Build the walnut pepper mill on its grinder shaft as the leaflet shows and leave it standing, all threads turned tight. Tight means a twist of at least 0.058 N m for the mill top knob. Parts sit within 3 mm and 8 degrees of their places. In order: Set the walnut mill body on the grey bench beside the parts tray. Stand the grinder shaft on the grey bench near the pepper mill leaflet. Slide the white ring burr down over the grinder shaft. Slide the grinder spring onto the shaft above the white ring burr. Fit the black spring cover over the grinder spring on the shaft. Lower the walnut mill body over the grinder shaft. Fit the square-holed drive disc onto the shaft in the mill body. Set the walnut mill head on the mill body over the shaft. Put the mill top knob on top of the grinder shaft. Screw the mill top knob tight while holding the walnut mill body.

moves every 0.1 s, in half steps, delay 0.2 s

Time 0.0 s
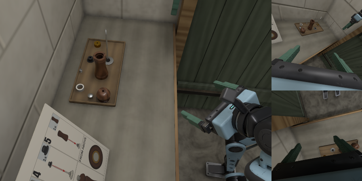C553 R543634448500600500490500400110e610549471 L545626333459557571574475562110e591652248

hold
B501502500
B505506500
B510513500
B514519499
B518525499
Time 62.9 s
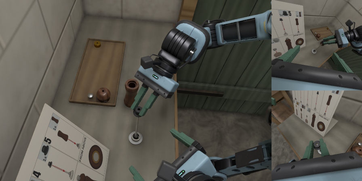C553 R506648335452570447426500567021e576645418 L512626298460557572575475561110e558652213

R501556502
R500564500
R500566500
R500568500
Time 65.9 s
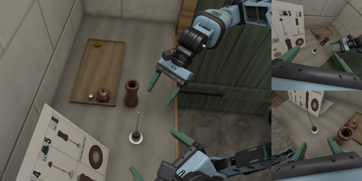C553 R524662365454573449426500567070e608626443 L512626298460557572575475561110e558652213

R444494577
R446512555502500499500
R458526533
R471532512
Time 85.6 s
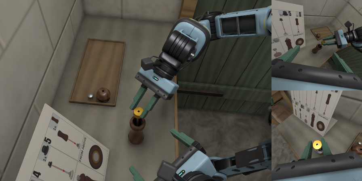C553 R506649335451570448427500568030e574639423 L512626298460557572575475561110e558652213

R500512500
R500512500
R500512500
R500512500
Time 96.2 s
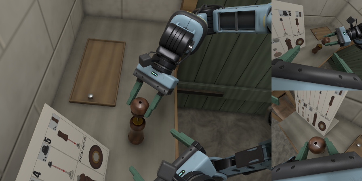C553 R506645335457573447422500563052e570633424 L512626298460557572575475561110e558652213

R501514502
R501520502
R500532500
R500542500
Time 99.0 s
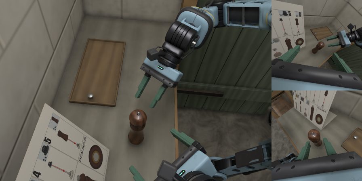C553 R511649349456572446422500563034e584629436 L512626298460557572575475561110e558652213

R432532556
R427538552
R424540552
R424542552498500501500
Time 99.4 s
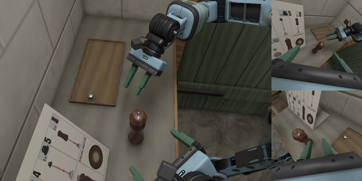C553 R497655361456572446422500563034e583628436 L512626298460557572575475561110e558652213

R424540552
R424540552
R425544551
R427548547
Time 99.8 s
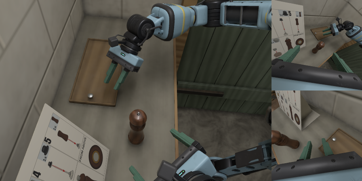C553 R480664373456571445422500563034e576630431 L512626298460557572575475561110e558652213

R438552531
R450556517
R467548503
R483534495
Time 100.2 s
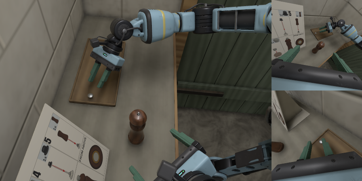C553 R466676380456571445422500563034e567633422 L512626298460557572575475561110e558652213

R493518495
R499508498
hold
hold
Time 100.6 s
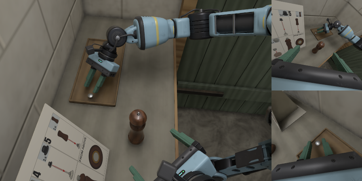C553 R464680379456571446422500563034e565634419 L512626298460557572575475561110e558652213

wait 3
R496516495
R493530491
R494534489
R494528492
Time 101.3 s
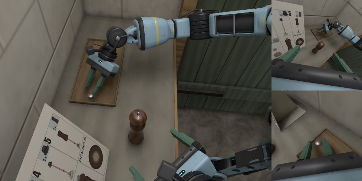C553 R464683379456571446422500563034e564635417 L512626298460557572575475561110e558652213

R495526494
R495520494
R498512497
hold
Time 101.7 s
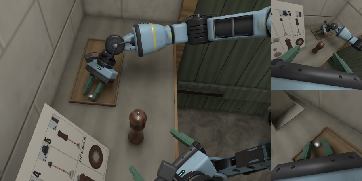C553 R462689377456571446422500563034e562637414 L512626298460557572575475561110e558652213

R500500500
hold
R500500500500500500477
hold
hold
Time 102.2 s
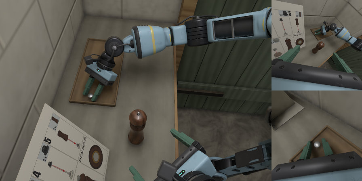C553 R462690377456571446422500563034e562637413 L512626298460557572575475561110e558652213

hold
R500496500
R502478499
R503456498
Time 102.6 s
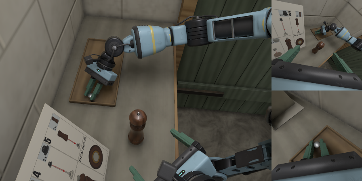C553 R462690377456571446422500563021e562637414 L512626298460557572575475561110e558652213

R514436489
R527422479500502500500
R537416473
R541414468498502501500
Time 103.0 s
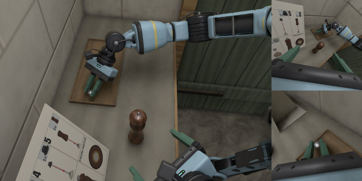C553 R464679375456572446423500563021e565633420 L512626298460557572575475561110e558652213

R547418463
R552424459499502498500
R558434454
R563442448
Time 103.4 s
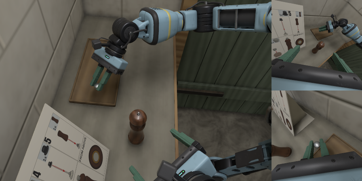C553 R474661368454571447424499565021e571629428 L512626298460557572575475561110e558652213

R569452446500502500500
R571460444
R576472441
R576484441
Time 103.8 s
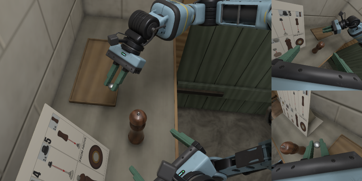C553 R489648357453571448425499566021e574627432 L512626298460557572575475561110e558652213

R571492444500502500500
R561496452
R544500465
R528502478
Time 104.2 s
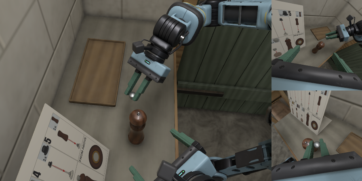C553 R505645344453571448426499567021e576630431 L512626298460557572575475561110e558652213

R514500489
R505500496
hold
hold
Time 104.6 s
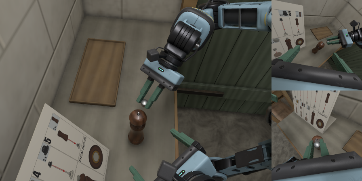C553 R510645340453571448426500567021e576631430 L512626298460557572575475561110e558652213

R500500500
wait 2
R498500497
R495500494
R494500492
R494500492
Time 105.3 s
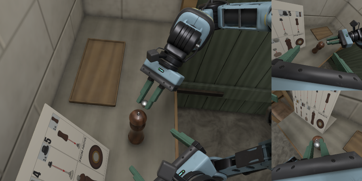C553 R510645339453571448426500567021e575632429 L512626298460557572575475561110e558652213

R493500491
R493500491
R493500491
R493500491
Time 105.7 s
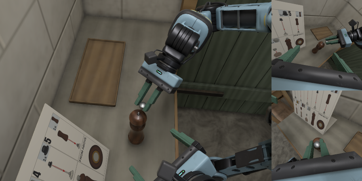C553 R508645338453571448426500567021e573632427 L512626298460557572575475561110e558652213

R493500491
R492500493
R493502495
R496504495
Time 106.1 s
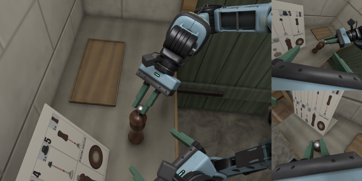C553 R507645336453571448426500567021e571633426 L512626298460557572575475561110e558652213

R498508497
R499510498
R500512500
R500512500
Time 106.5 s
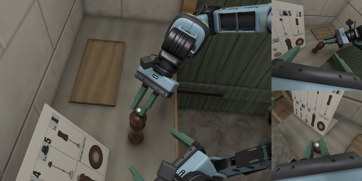C553 R506647335453571448426500567021e571634425 L512626298460557572575475561110e558652213

R500512500
R500510500
hold
R500500500
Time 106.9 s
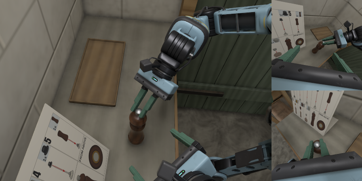C553 R506649335453571448426500567021e572635425 L512626298460557572575475561110e558652213

hold
hold
hold
hold
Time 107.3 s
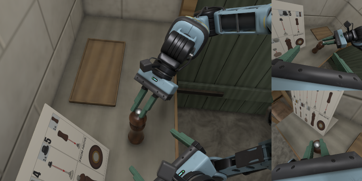C553 R506649335453571448426500567021e572635425 L512626298460557572575475561110e558652213

hold
R500500500500500500513
hold
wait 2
R502500503500500500540
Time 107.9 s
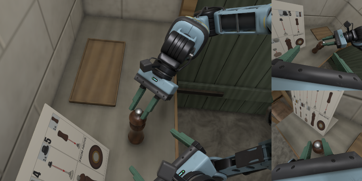C553 R506649335453571448426500567034e572635425 L512626298460557572575475561110e558652213

R515502516498500501540
R529504531497500502528
R530516532495500504500
R521528524494500505500
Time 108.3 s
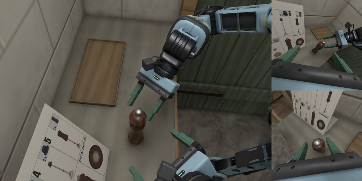C553 R509649338452570447426500567076e577634429 L512626298460557572575475561110e558652213

R507544509489500509500
R495556497486500514500
R484574482484500515500
R477584474482502516500
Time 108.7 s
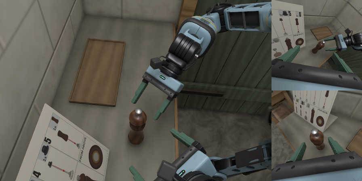C553 R511658341448562442426500567075e588637432 L512626298460557572575475561110e558652213

R476584473486502514500
R480576478492500509500e505532471
R484558482495500504500
R489540489
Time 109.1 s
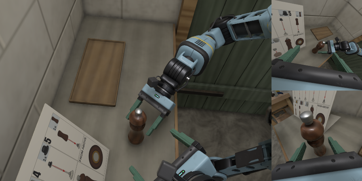C553 R506676335442551436426500567075e592646426 L512626298460557572575475561110e558652213

R495520494
R499506498
hold
R500500500500500500460
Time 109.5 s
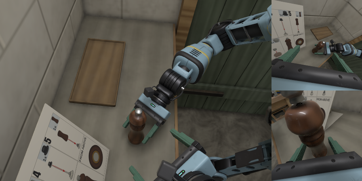C553 R505681334442550436426500567075e592648423 L512626298460557572575475561110e558652213

R500500500
hold
hold
hold
hold
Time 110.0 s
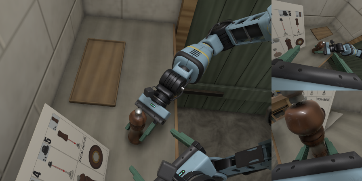C553 R505681334442550436426500567046e592648423 L512626298460557572575475561110e558652213

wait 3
L499502506500500497500
L498504514503500490500e487496510
L497506525504498482500e477490516
L496506537503498475500e467486526
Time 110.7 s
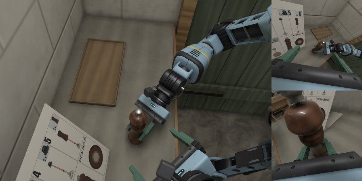C553 R505681334442550436426500567046e592648423 L512627299462558572574472561110e557652214

L497508548501498469500e458482533
L499512557499496463500e451476538
L501514563495496458500e446470545
L505512568493494455500e443462550
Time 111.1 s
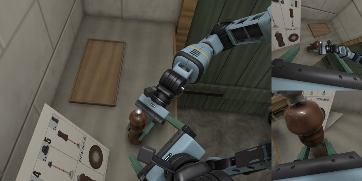C553 R505681334442550436426500567046e592648423 L511629309474564572564455563110e548648221

L509514569487490454500e441454554
L509516567480486455500e440444557
L511516563474482457500e440436560
L509516554469478461500e444430559
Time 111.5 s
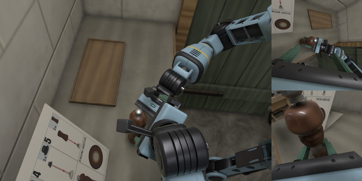C553 R505681334442550436426500567046e592648423 L513632324494577564541444572110e535638232

L506516546464474464500e450426560
L501514537461468472500e457420559
L497512528460464478500e468420556
L492508519460462485500e474422551
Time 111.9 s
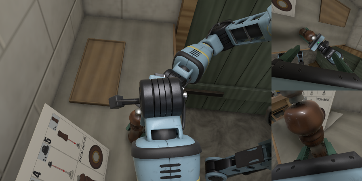C553 R505681334442550436426500567046e592648423 L514636335505591542510458590110e524622245

L487506510463462491500e480426546
L484504502466462496500e485434540
L482498499472464499500e492440535
L480496498477468503500e495448529
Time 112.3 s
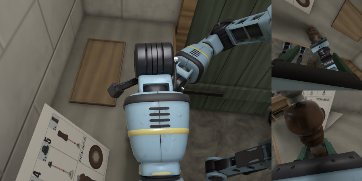C553 R505681334442550436426500567046e592648423 L511637337504599516480485597110e519606256

L482494496481474505500e499456524
L486496495485480504500e499470518
L492496496491488502500e500480513
L496498498
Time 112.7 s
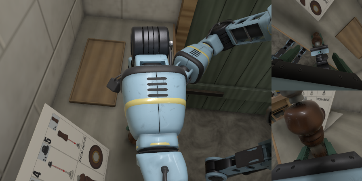C553 R505681334442550436426500567046e592648423 L508636337500600502460499592110e519597261

hold
L501500502500500500500
hold
L500500500500500500460
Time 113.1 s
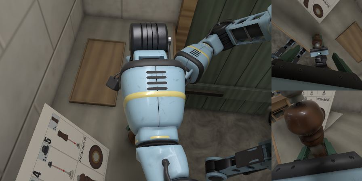C553 R505681334442550436426500567046e592648423 L507636337500600500458500591110e519596262

L500512500500500500460
L498528501500500500460
L498542501500500500460
L497550502500500500463
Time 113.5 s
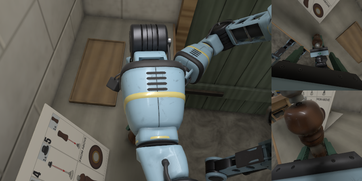C553 R505681334442550436426500567046e592648423 L507639337500600500458500591073e519597262

L498546504
L500536503
L500528500
L500524500
